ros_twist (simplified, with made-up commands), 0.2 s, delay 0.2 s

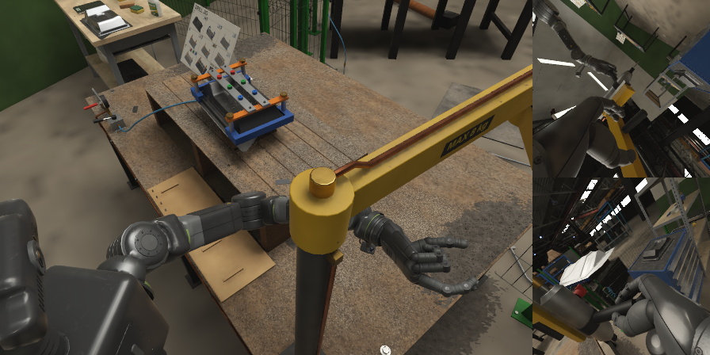R 683 -95 566, 34 89 -29, 93 -36 -1, 16, tips 16 33 123, 21 62 125, 5 67 125, -12 61 122, -28 63 109. L 622 245 540, 97 -5 25, 5 100 0, 62, tips 15 -9 125, 24 -85 126, 7 -85 126, -10 -40 66, -22 -39 60. Base. Camera 356 -96 1090, -14 67 -73, 99 15 -5

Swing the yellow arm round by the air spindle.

right_twist: {linear: {x: 0.017, y: 0.036, z: -0.005}, angular: {x: 0.01, y: 0.00, z: 0.15}}
right_gripper: {position: 0.001}
right_thumb: {thumb_x: 0.000, thumb_y: 0.000, thumb_z: 0.000}
right_index: {index_x: 0.000, index_y: 0.000, index_z: 0.000}
right_middle: {middle_x: 0.000, middle_y: 0.000, middle_z: 0.000}
right_ring: {ring_x: 0.000, ring_y: 0.000, ring_z: 0.000}
right_little: {little_x: 0.000, little_y: 0.000, little_z: 0.000}
left_twist: {linear: {x: 0.011, y: -0.014, z: 0.000}, angular: {x: 0.00, y: 0.00, z: 0.00}}
left_gripper: {position: 0.062}
left_thumb: {thumb_x: 0.000, thumb_y: 0.000, thumb_z: 0.000}
left_index: {index_x: 0.000, index_y: 0.000, index_z: 0.000}
left_middle: {middle_x: 0.000, middle_y: 0.000, middle_z: 0.000}
left_ring: {ring_x: 0.000, ring_y: 0.000, ring_z: 0.000}
left_little: {little_x: 0.000, little_y: 0.000, little_z: 0.000}
cmd_vel: {linear: {x: 0.000, y: 0.000}, angular: {z: 0.00}}
